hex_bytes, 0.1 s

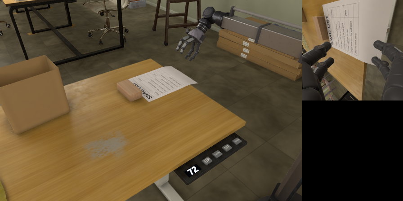R 191 566 1169, -55 74 -38, 61 67 43, 80, tips 19 -48 146, 18 48 147, -18 48 147, -18 -49 147. Camera 1515, 1 61 79, 100 -1 0

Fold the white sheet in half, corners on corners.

7FF84B8538008008005CB800800800800800800800800800800800800
